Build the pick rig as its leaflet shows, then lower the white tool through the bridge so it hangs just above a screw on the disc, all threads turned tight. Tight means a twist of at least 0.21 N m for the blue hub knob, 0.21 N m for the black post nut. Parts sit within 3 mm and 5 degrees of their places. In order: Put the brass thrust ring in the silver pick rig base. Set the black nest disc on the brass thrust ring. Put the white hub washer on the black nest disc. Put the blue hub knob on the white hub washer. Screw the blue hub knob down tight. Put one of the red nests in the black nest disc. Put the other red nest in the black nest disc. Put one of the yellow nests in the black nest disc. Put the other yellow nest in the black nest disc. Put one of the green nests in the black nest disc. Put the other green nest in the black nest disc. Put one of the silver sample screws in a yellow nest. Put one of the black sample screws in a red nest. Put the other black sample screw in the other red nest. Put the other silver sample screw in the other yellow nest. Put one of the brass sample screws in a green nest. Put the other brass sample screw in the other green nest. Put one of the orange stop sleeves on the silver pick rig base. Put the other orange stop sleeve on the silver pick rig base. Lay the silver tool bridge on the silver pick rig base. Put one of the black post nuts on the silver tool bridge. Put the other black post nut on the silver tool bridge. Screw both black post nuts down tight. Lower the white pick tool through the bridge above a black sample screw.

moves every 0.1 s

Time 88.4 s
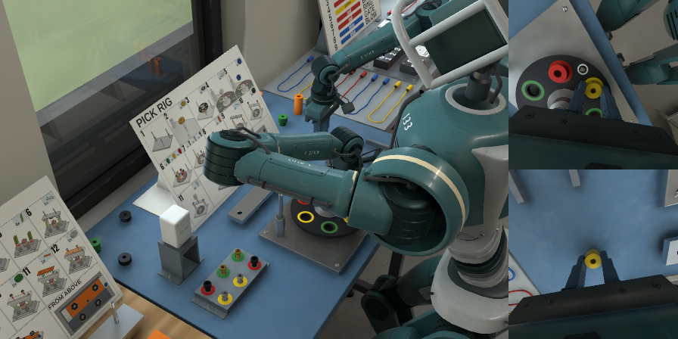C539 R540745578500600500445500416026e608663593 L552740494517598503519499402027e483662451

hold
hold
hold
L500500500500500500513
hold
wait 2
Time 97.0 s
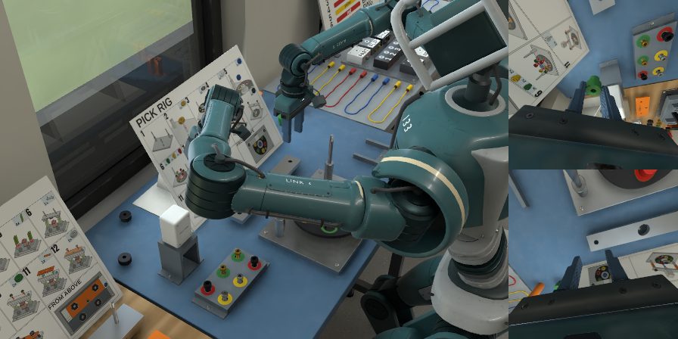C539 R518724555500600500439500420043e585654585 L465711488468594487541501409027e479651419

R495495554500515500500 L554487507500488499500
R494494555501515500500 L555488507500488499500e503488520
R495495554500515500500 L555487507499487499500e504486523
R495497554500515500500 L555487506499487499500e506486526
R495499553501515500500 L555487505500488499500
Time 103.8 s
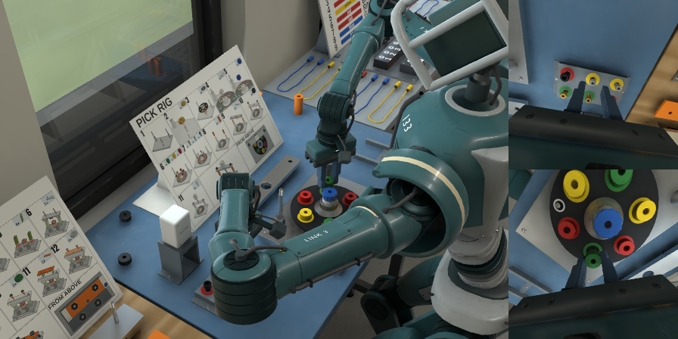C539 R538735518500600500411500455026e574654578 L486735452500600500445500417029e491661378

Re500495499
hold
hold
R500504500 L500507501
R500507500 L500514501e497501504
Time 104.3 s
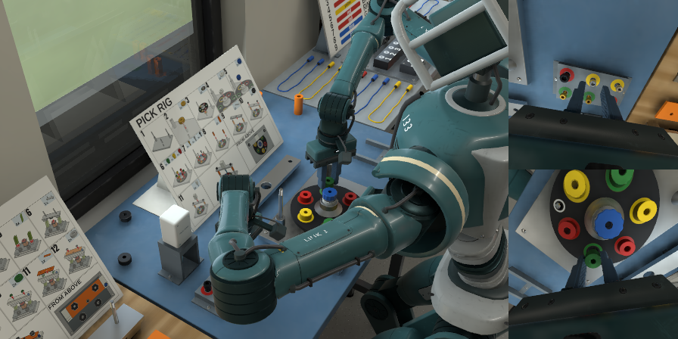C539 R539736517500600500411500455026e574653578 L486737452500600500445500417029e491661379

R500509500 L500516501e496500506
R500509500 L500513500500500501471
R500510500
R500510500 L501503500
hold
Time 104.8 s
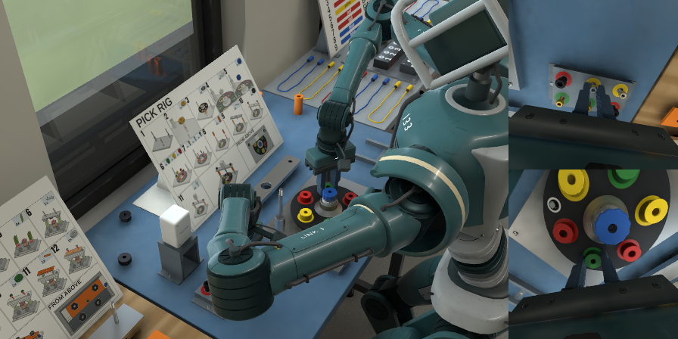C539 R539740517500600500411500455026e573656578 L486742452499600500445500417013e489662381

R500502500
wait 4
R500502500500500500514
hold
hold
hold
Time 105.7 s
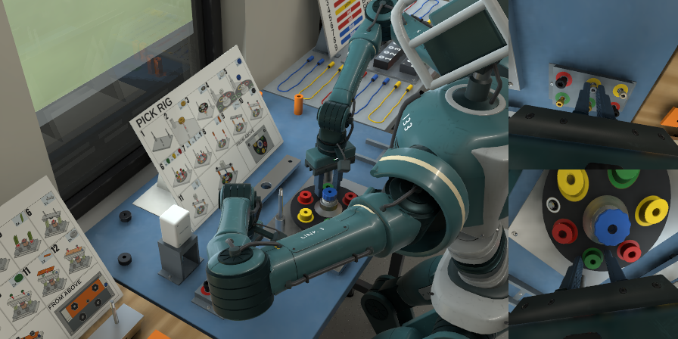C539 R538741517500600500411500455040e573656578 L486742452499600500445500417013e489662381

R500496501 L500495500
R500488501 L500486500
R495477503 L504477502
R487468507500499500500 L511472506500498500500
R481465514500498500500 L521475513500496500500
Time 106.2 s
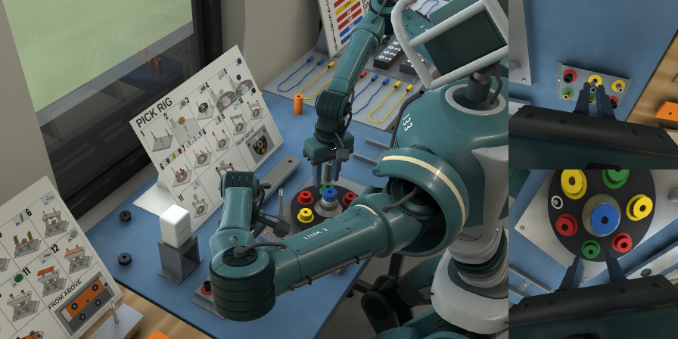C539 R536732519500600500411500454040e575651578 L488733453499600501445500416013e490660379

R478469521500498500500 L533483521499495500500e488486522
R477479530500497500500 L539490528499494500500e482485537
R477489540500497500500 L540492533500494500500e481485548
R480496548500497500500 L539493538501494499500e482485555
R485500552500496500500 L536494541501493499500
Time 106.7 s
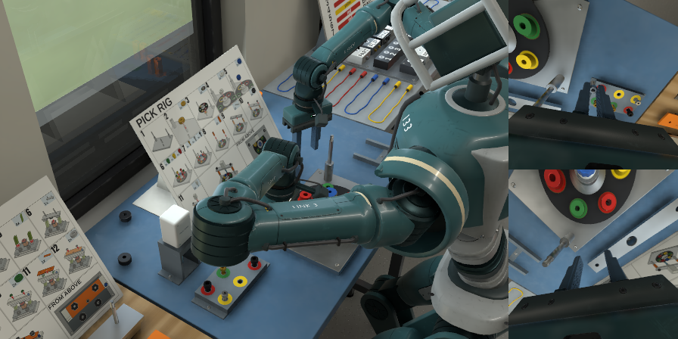C539 R525722537500600499413500450040e582649582 L508727468499600500454499411013e482652400

R490499554501496500500 L532493544500493499500
R493499555501496500500 L528493547500493499500
R496499554500496500500 L523495545501494500500
R498499555500496500500e517503508 L518499541501494500500e504495549
R500498554501496500500 L512505531501496500500
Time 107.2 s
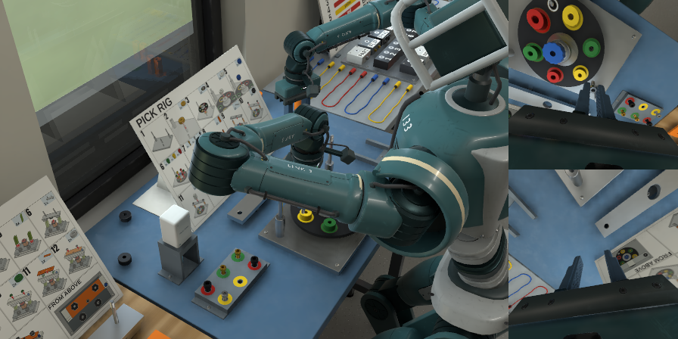C539 R522721566500600499417500444040e592653588 L523724491500600499466499406013e481648432

R501498554501496500500 L506512518501498500500
R503499554501496500500 L502513509
R504499554500496500500 L500507503500499500500
R505498554500496500500
R506498554501496500500 L500500499500500500500
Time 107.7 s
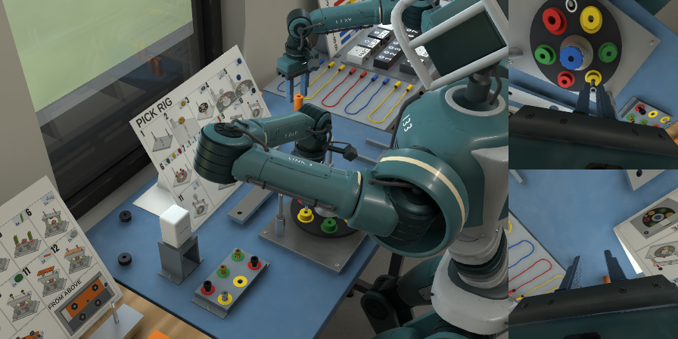C539 R523720595500600499422500438040e598656590 L525728496500600499468499405013e481650439

R506500552501497501500
R506502547501497501500
R505507535501497500500
R503513520e494504499
R501513509
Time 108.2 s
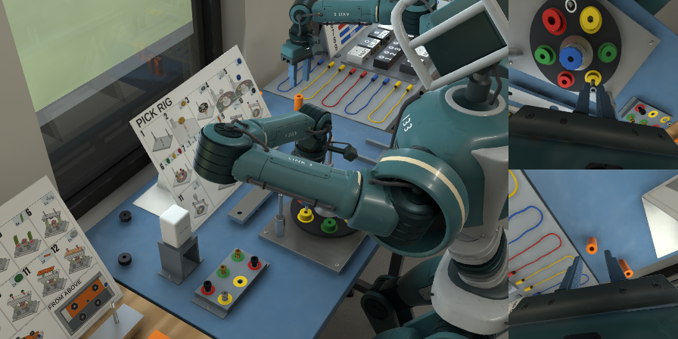C539 R526723617500600500425500434040e596659590 L525728496500600500468500405013e481650439

R500507503
hold
R500500500
hold
L500502500
L500505501
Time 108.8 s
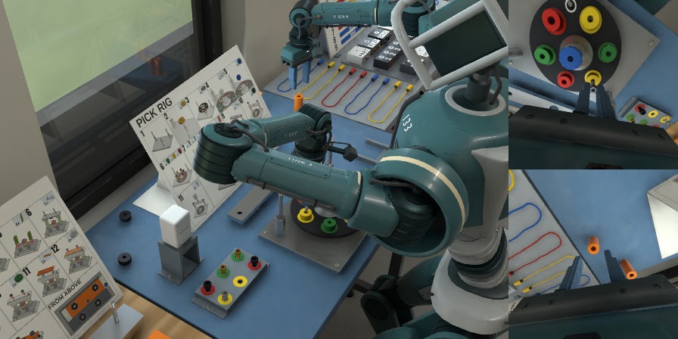C539 R527725618500600500425500434040e596660590 L525728496500600500468500405013e481650439

L500510501
L500514500
L500516500
L500514500
L500510500
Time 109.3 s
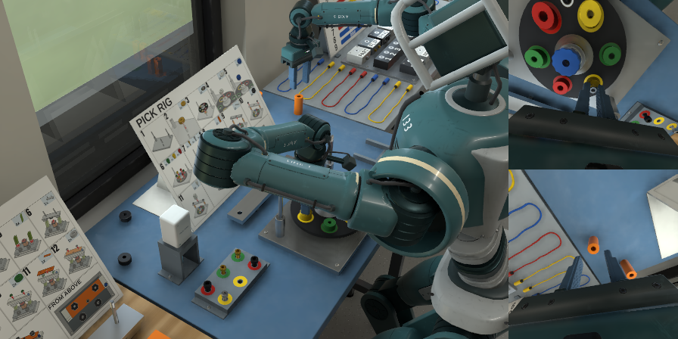C539 R527725617500600500425500434040e596660590 L525735496500600500468500405013e481654440

L500505500
hold
hold
L500501500500500499513
hold
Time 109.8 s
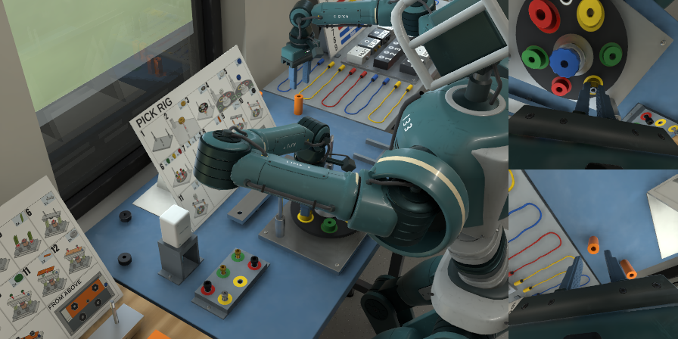C539 R527725618500600500425500434040e596660590 L525736496500600500468500405017e481655441

hold
hold
L500499500
L500491499
L499481496500501501507
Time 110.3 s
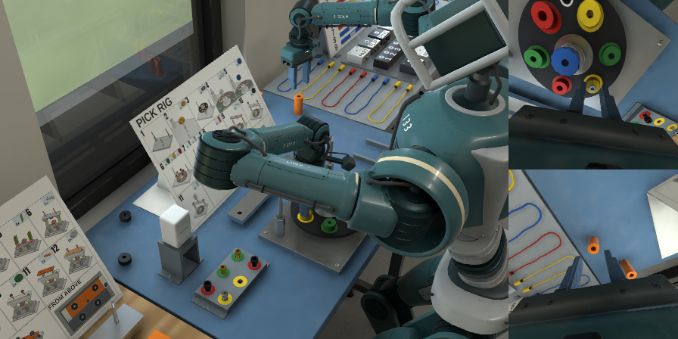C539 R527725618500600500425500434040e596660590 L525734496500600500468500405030e481655440

L496477486
L492479474500502500500
L486488461500504500500e497491452
L481497453500505500500e499497441
L476502451500505500500e504504436
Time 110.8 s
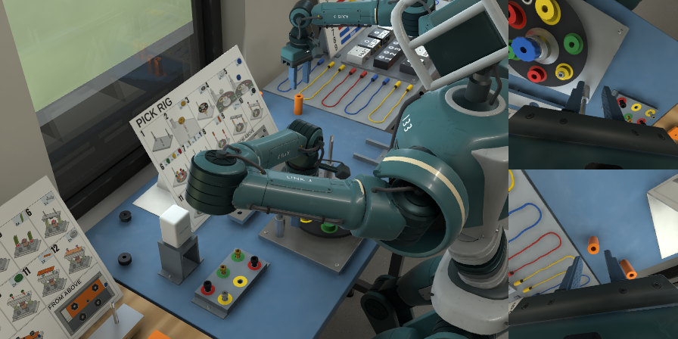C539 R527725618500600500425500434040e596660590 L518727478499600500462500408033e480650420

L471503452499505500500
L466503455499506500500
L462503459500506500500
L457503464500505500500
L453503468499505500500
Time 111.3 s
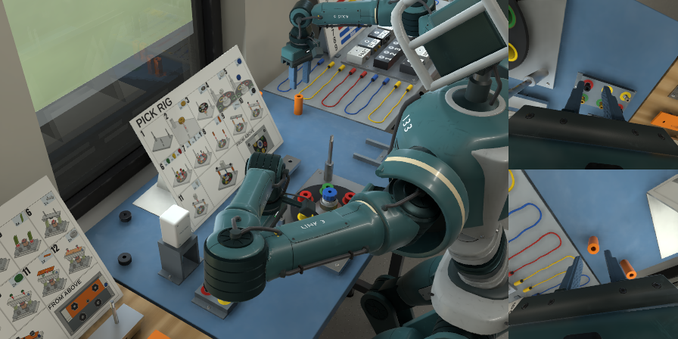C539 R527725617500600500425500434040e596660590 L500728458500600501454501411033e488657385

L450503473499505500500
L448503478499505500500e511504483
L450504483499505501500e505500493
L455506488500505501500
L469511493
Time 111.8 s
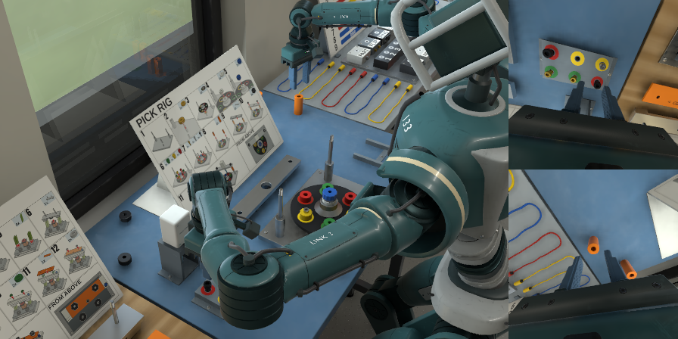C539 R527725618500600500425500434040e596660590 L474730448500600501445501416033e493660376

L484515497
L494511499499501501500
L498504500
L499500500500500500500
hold
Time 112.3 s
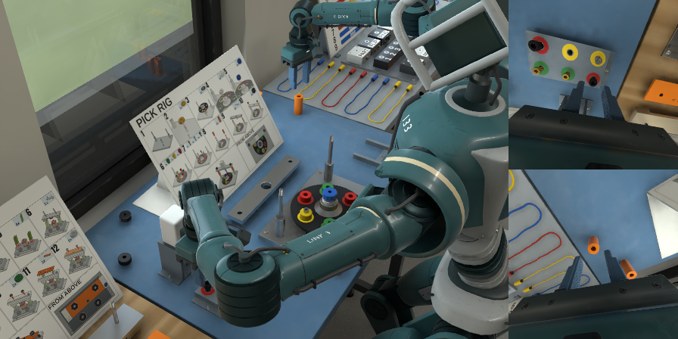C539 R527725618500600500425500434040e596660590 L469734447500600501444500417033e492660377

L500500500
L500501501
L500508500
L500515500
L501516500
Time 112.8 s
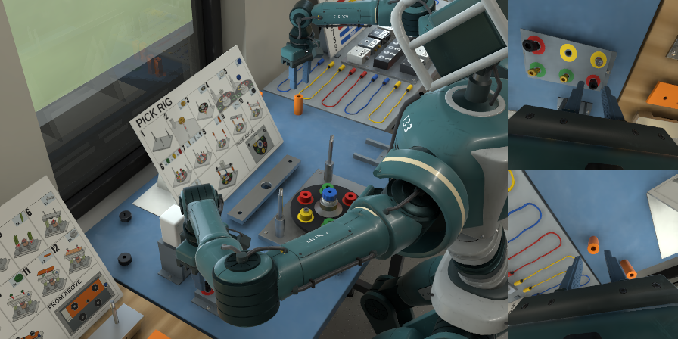C539 R527725617500600500425500434040e596660590 L469739447500600501444500417033e492661378

L501513500
L500508500
hold
L500500500
L500499500500500500474
hold
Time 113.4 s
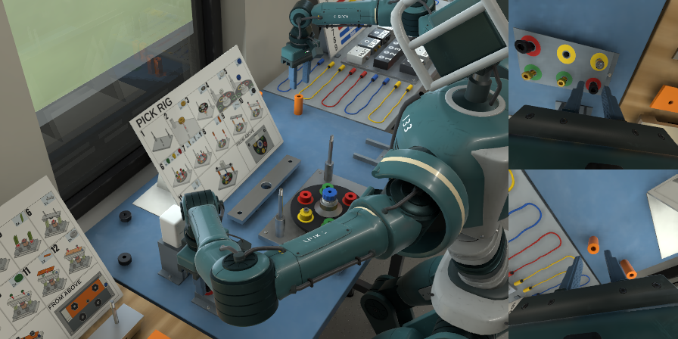C539 R527725617500600500425500434040e596660590 L469741447500600501445500417032e491662378

L500500500
hold
hold
hold
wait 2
L500491500
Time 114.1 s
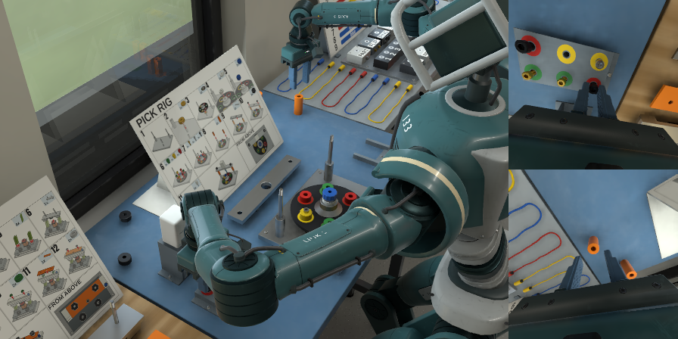C539 R527725617500600500425500434040e596660590 L469741447500600501445500417016e491662378

L501481502
L504473508
L508471517
L515478530e488486521
L522487541e482484535
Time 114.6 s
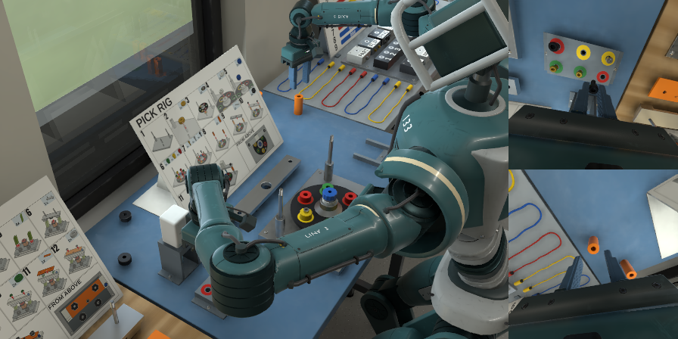C539 R527725617500600500425500434040e596660590 L473729454500600501445500417016e489658382

L526492547e481484540
L528493548e483486543
L530493546
L531493545
L533493545
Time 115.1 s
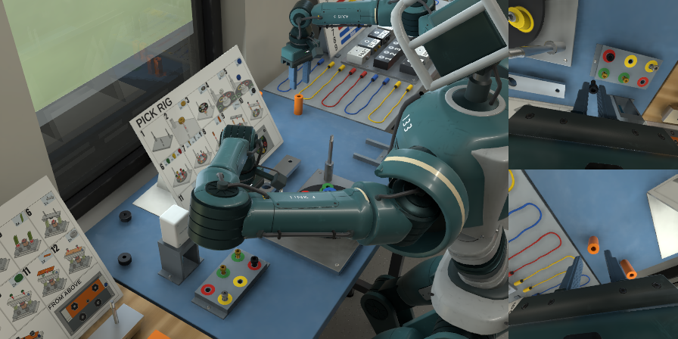C539 R527725617500600500425500434040e596660590 L488726476500600500444500417016e481651406

L534494544
L536494541e499490549
L538495540e503490551
L539497538e506493550
L541501536
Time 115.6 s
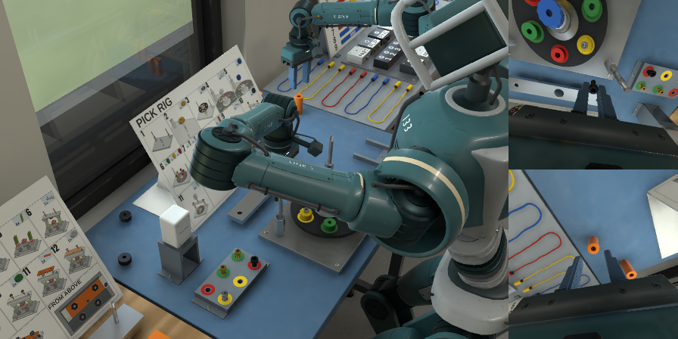C539 R527725618500600500425500434040e596660590 L510723500500600500444500417016e481646433

L539503531
L536505525
L524510516
L513515509
L504511503
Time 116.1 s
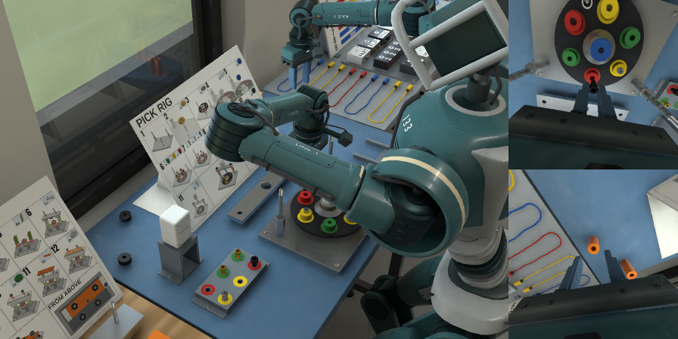C539 R527725618500600500425500434040e596660590 L526727511500600500445500417016e486649451

hold
hold
hold
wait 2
L500504500
L499508500
